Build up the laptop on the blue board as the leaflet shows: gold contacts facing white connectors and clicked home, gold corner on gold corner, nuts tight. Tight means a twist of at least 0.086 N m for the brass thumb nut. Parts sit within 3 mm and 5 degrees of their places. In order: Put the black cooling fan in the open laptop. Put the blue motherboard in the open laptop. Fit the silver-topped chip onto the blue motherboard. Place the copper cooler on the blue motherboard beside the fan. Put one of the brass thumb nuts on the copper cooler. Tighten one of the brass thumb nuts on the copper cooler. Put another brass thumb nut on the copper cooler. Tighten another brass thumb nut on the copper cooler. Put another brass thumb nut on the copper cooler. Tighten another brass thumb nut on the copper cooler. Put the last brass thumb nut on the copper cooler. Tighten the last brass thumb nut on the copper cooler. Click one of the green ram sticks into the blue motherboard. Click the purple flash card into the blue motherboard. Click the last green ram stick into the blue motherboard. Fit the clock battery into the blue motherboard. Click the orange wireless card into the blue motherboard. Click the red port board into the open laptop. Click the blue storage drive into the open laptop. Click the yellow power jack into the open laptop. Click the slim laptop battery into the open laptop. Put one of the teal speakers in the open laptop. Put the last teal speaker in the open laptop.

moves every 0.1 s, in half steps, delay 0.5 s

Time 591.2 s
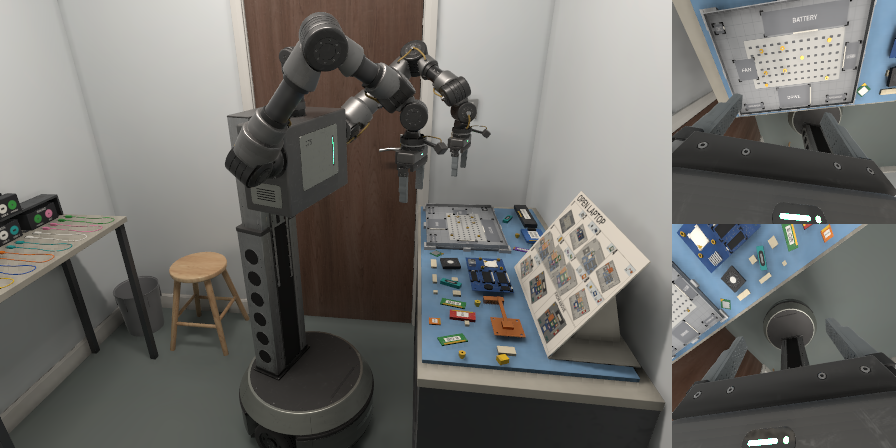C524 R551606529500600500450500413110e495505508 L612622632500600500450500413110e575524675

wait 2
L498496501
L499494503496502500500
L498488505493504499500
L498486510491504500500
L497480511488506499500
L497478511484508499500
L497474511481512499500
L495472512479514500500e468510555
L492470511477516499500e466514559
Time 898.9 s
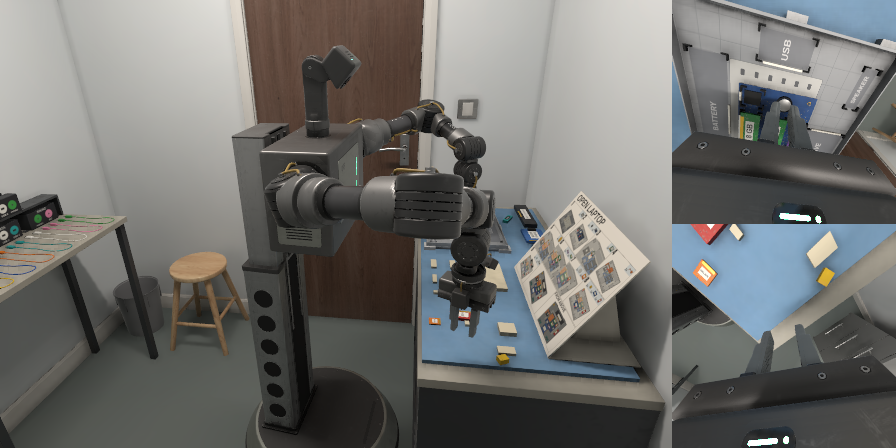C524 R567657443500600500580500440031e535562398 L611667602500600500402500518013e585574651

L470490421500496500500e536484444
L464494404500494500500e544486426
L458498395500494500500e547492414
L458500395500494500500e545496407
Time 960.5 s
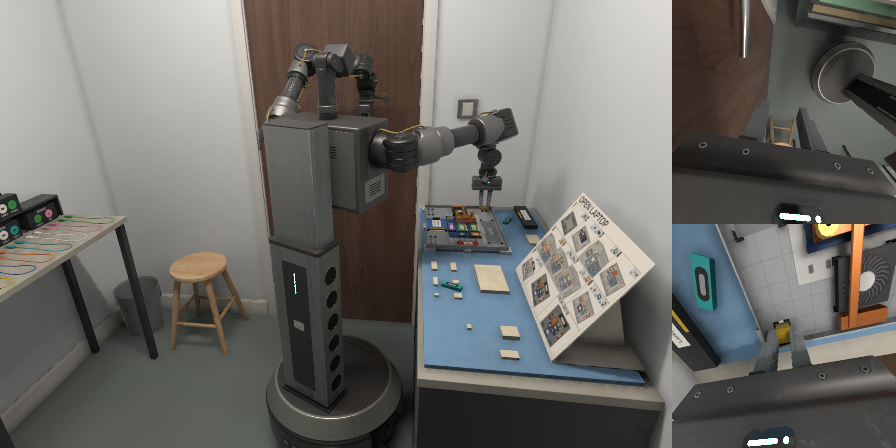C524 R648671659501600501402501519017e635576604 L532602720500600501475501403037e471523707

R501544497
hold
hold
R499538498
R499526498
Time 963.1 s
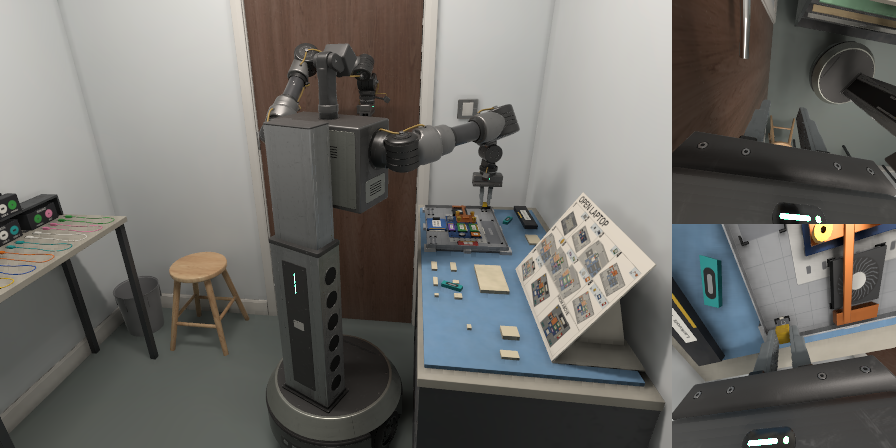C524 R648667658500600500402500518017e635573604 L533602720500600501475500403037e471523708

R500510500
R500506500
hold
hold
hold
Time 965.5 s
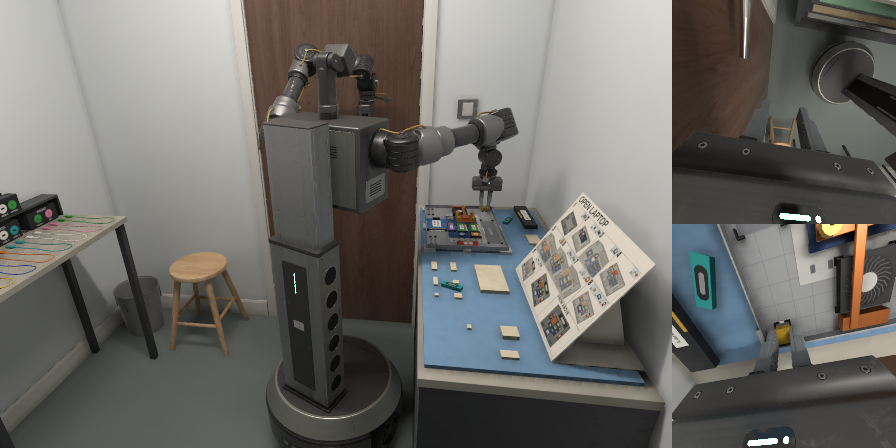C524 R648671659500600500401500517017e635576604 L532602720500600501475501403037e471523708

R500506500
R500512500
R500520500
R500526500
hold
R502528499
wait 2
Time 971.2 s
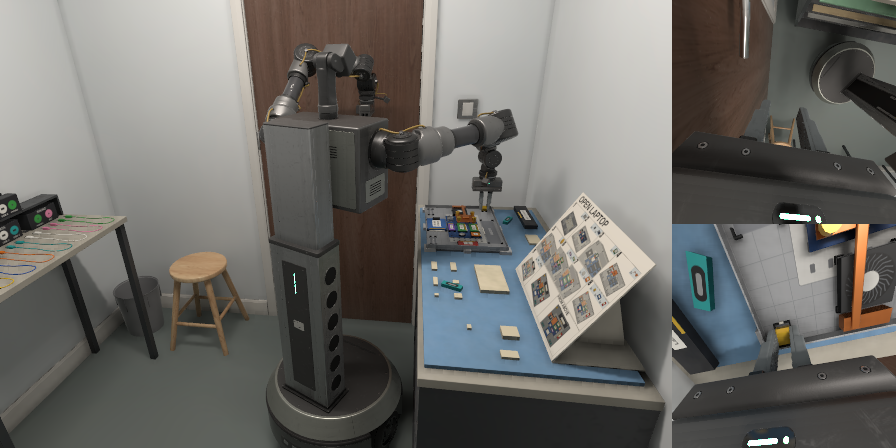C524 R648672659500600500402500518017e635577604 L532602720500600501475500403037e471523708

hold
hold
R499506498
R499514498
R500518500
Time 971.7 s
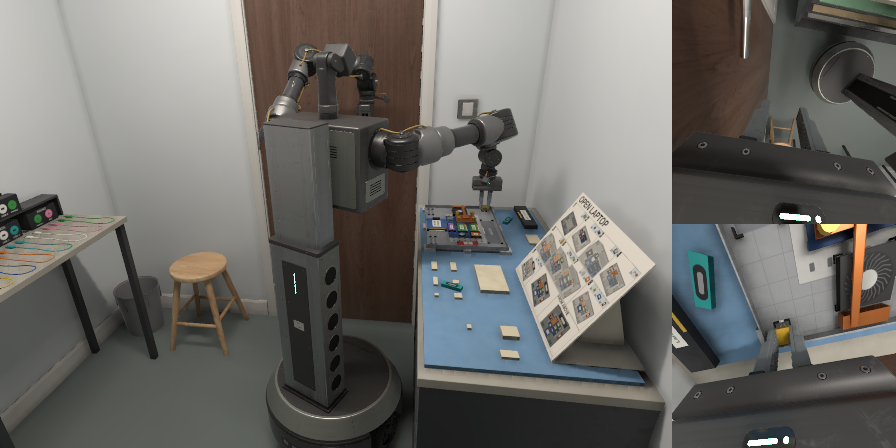C524 R648671659500600500402500518017e635576605 L532602720500600501475501403037e471523708

R500520500
R502522499
hold
hold
R502530499
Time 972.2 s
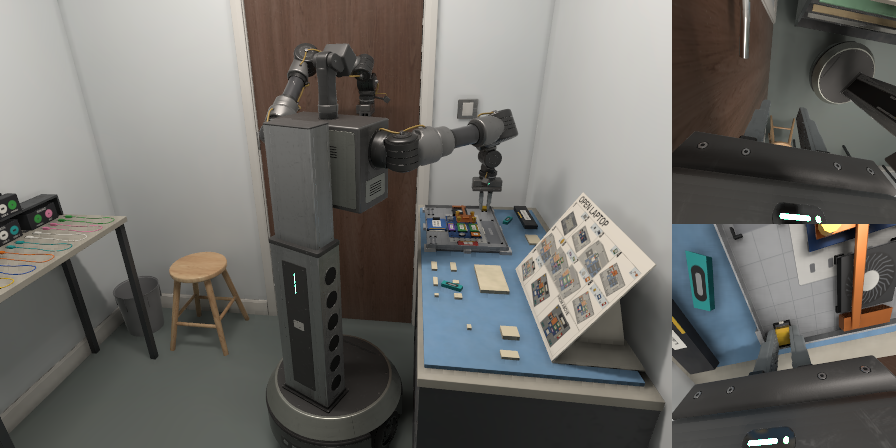C524 R648672659500600500402500518017e635577605 L532602720500600501475501403037e471523708

R502538499
R502540499
hold
hold
R502536499
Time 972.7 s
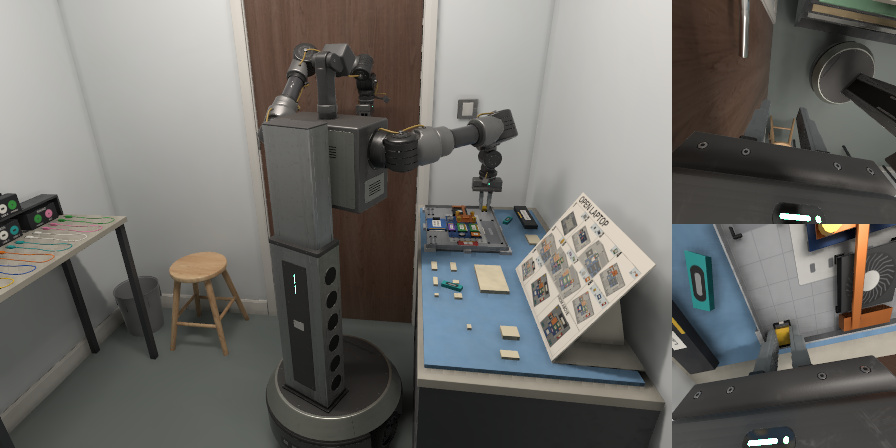C524 R648672659500600501402500518017e635577604 L532602720500600501475501403037e471523708

R502524499
R502510499
R500500500
R500494500e496486505
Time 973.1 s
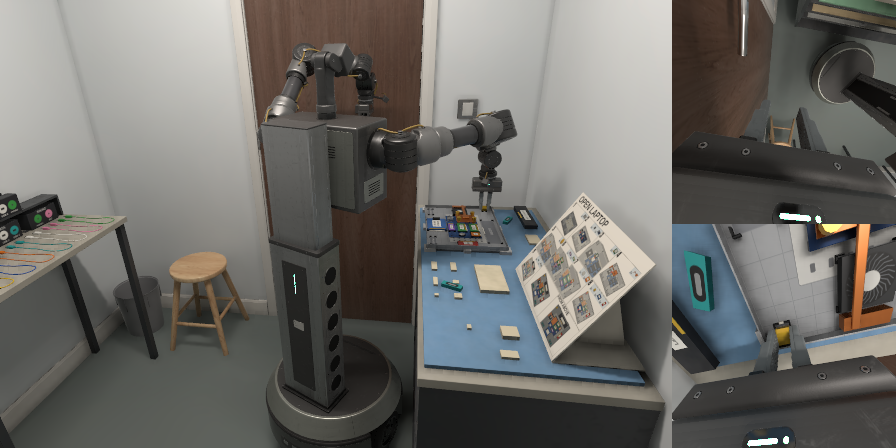C524 R648672659500600502402500519017e635578604 L531602719500600501475501403037e471523708

R500492500
hold
hold
R500500500
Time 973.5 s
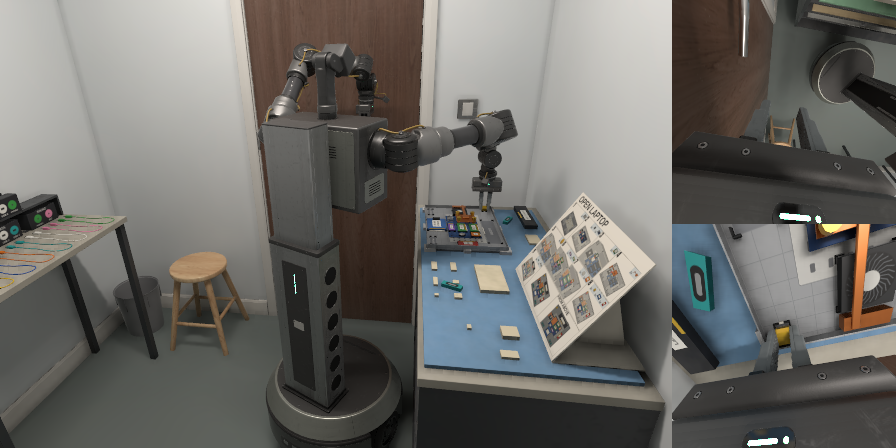C524 R648672659500600500402500518017e635577604 L532602720500600501475501403037e471523708

hold
R500496500
R497484499496500501500
R497482499489500502500
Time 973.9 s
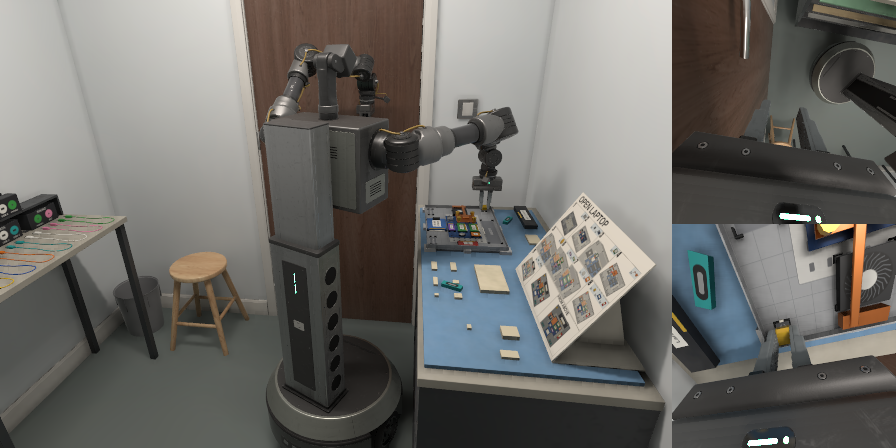C524 R648671659500600500402500518017e634575605 L532602720500600501475501403037e471523707

R498488501481500503500
R500496500478500503500
R498498501478500503500
R499498498482500502500
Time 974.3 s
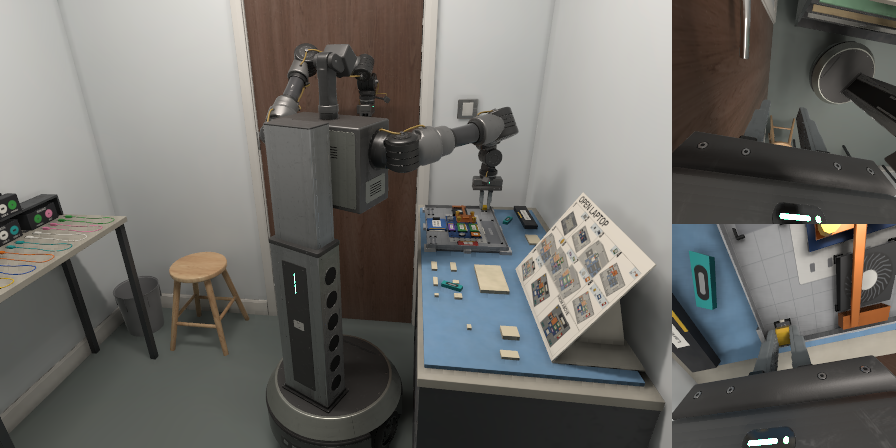C524 R649671659500600500402500518017e634575605 L533602720500600501475500403037e471523707

R499498498489500502500
hold
hold
hold
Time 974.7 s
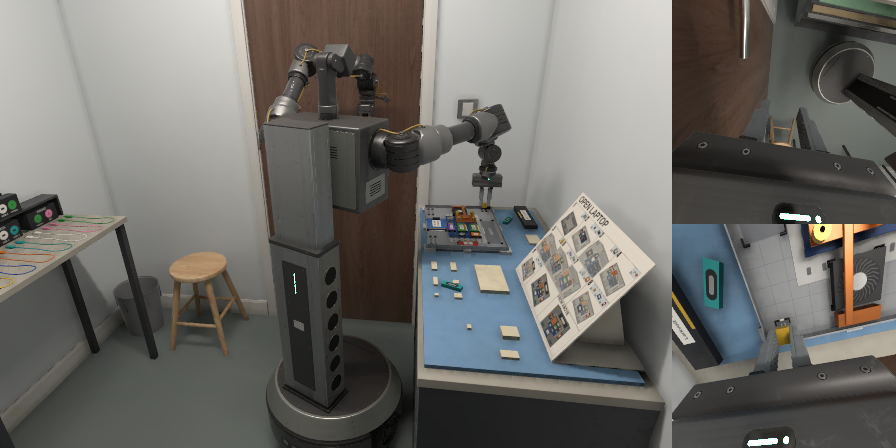C524 R648668659498599488402500518017e628575616 L532602720500600501475501403037e471523707

hold
hold
hold
hold
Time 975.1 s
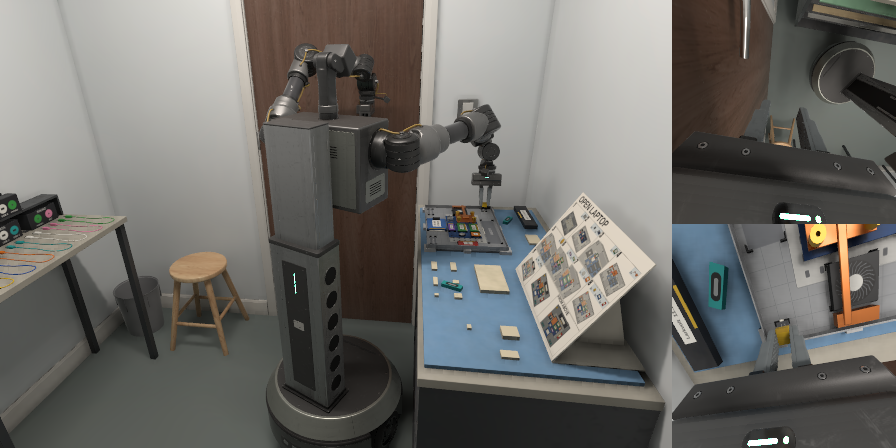C524 R648668659496598481402500519017e625576620 L532602720500600501475501403037e471523707

hold
R501508497496500501500
R501514497491500501500
R499516498
R498512501
R500508500
R500508500
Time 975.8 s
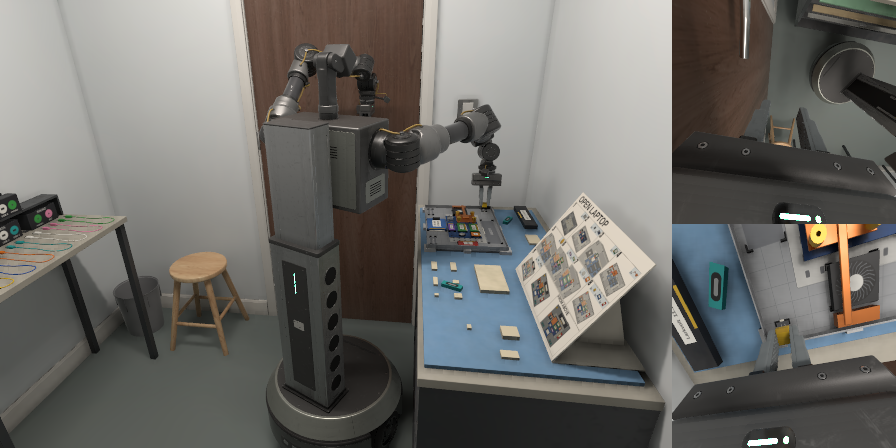C524 R648668658496598481402500519017e625576621 L533602720500600501475501403037e471523707

hold
R500504500
hold
hold
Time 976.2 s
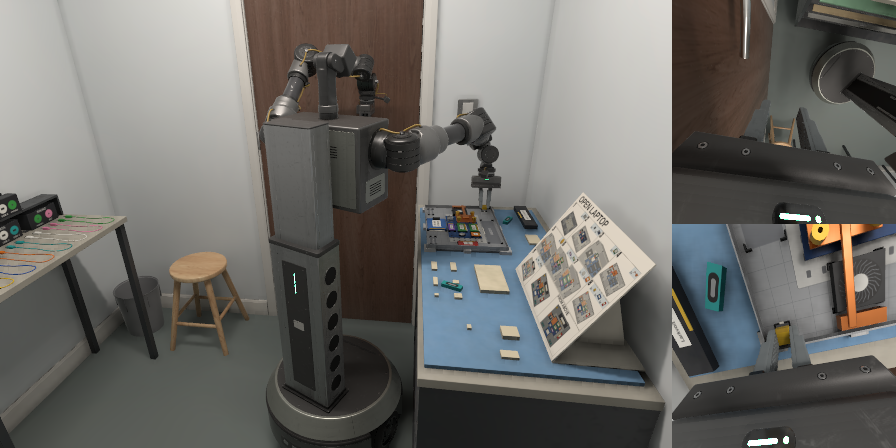C524 R648671658496597478402500519017e622579624 L532602720500600501475500403037e471523707

hold
hold
hold
R500500500500500500510
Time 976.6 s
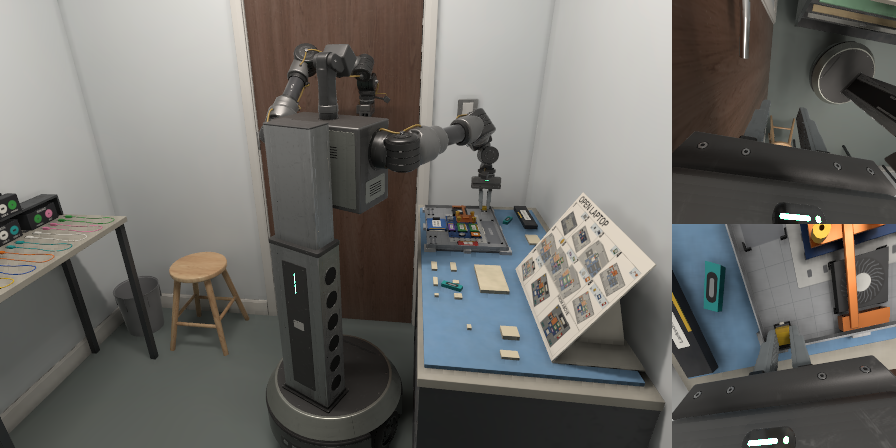C524 R648672658496597478402500519017e622580624 L532602720500600501475501403037e471523707

hold
R498498501
R498496501
R500486500502500499500
R499478498504500499500
R501480497513500498500
R501490497522500497500
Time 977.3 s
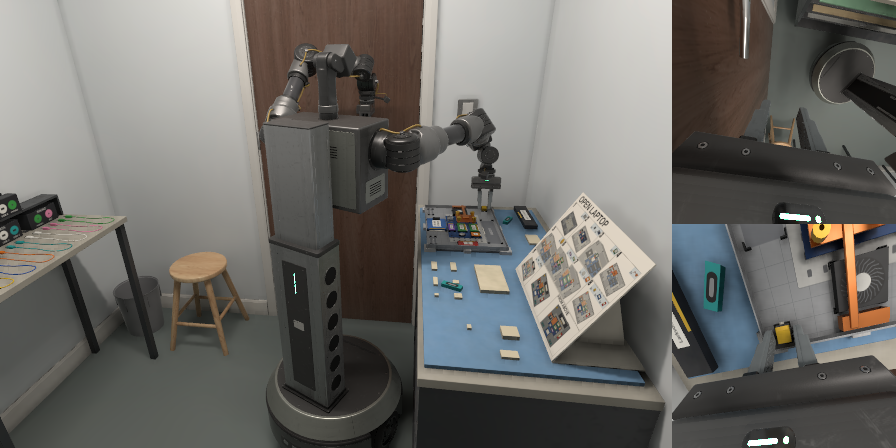C524 R648672658496597478402500519027e622580624 L533602720500600501475500403037e471523707

R501494497528500495500
R499496498525500495500
R498496501519500497500
R498498504511500498500
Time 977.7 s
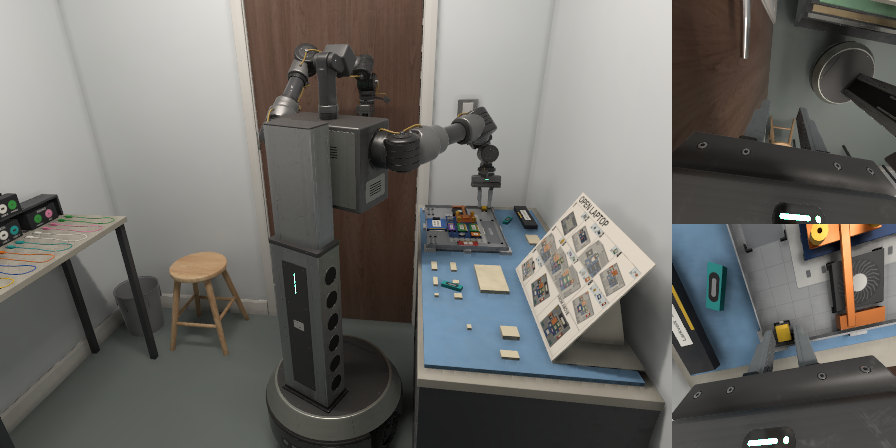C524 R648669659496598480402500519027e625576620 L532602720500600501475500403037e471523707

R498498501504500499500
hold
hold
R500500500
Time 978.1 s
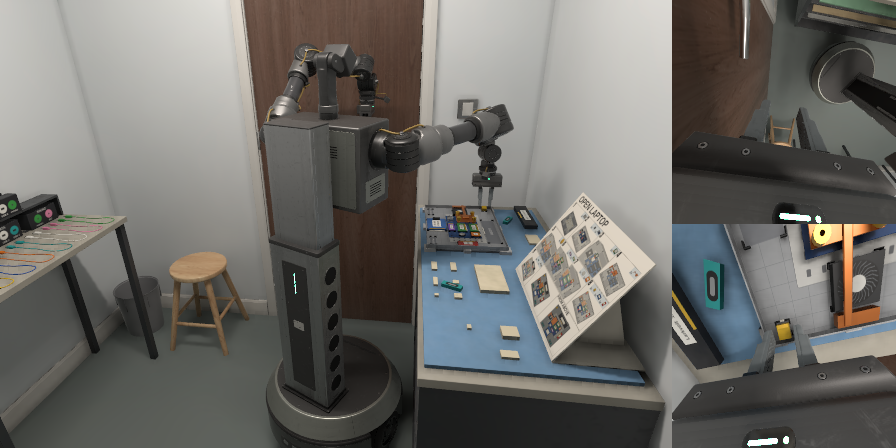C524 R648668658500600496402500518027e634573605 L533602720500600501475501403037e471523707

hold
hold
hold
R502502499502500499480
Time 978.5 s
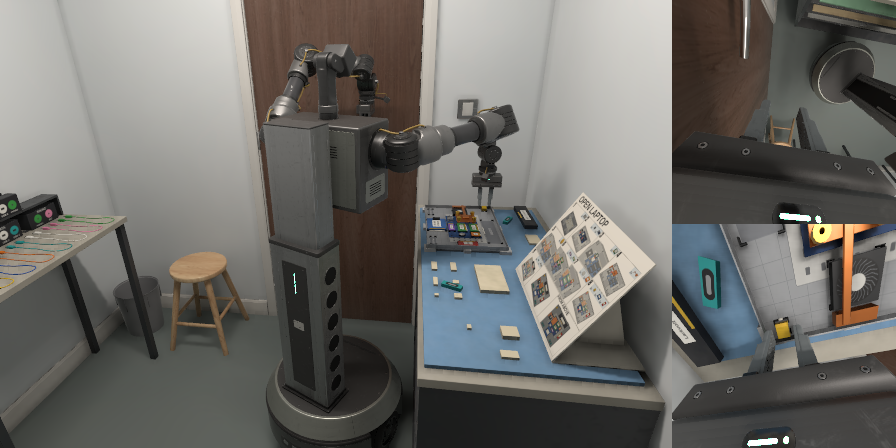C524 R648668658500600500402500518027e635573604 L532602720500600501475500403037e471523707

hold
R503502501
R501502502
R501504502
R500504500
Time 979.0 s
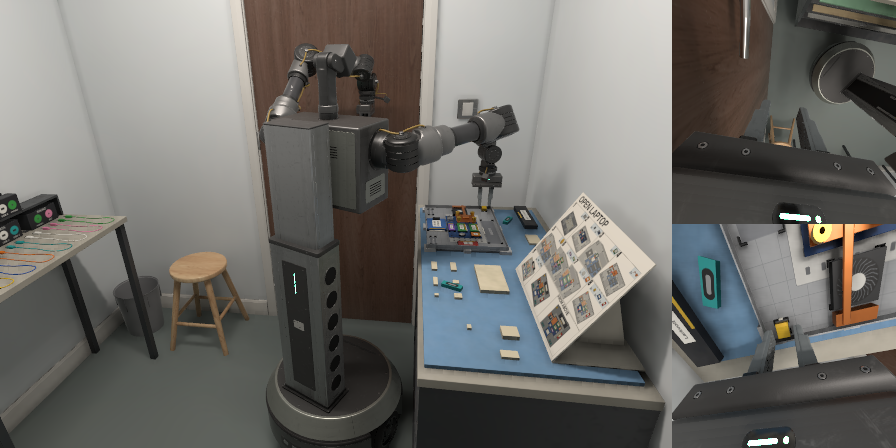C524 R648668658500600500402500518027e635573604 L532602720500600501475500403037e471523707

R500504500
R500506500
R500506500
R500506500
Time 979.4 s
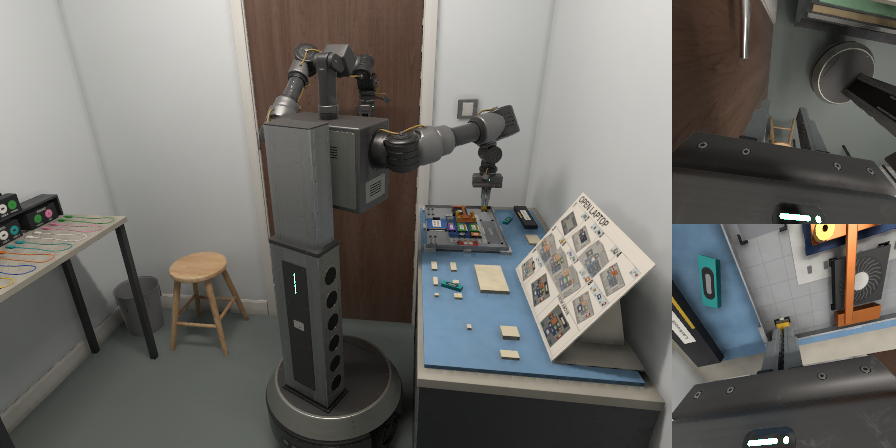C524 R648668658500600500402500518003e635574603 L533602720500600501475501403037e471523707

R499506498
hold
R499508496
hold
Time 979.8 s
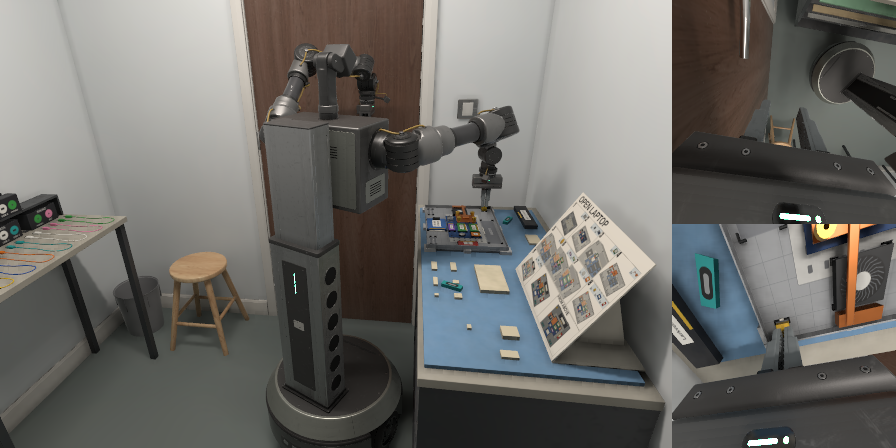C524 R648669659500600500402500518004e635574604 L532602720500600501475501403037e471523707

R498510494
hold
R499504498
hold
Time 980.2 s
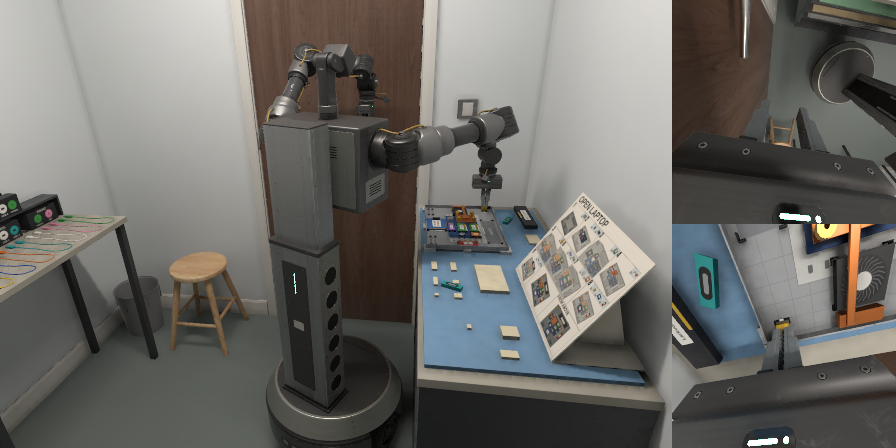C524 R648669659501600501402501518003e635574603 L532602720500600501475501403037e471523707

hold
hold
hold
R501512497
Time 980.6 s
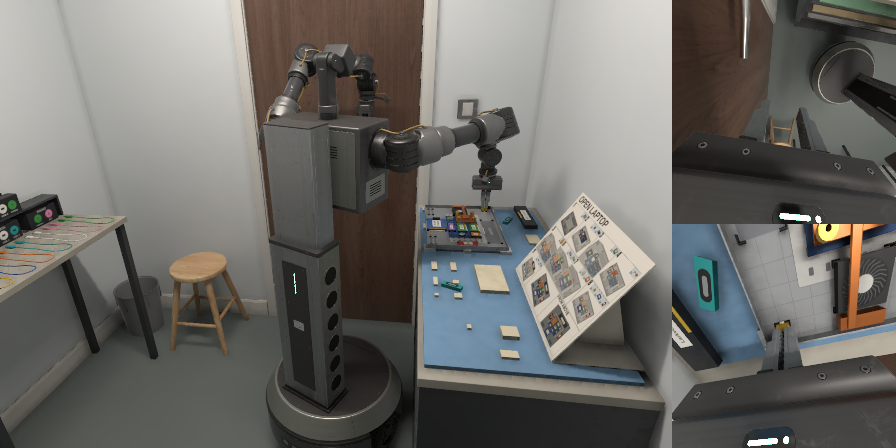C524 R648670658501600501402501518003e635575603 L532602720500600501475501403037e471523707

R501520497
R501528497
R501534497
R499534498
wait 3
R499526496
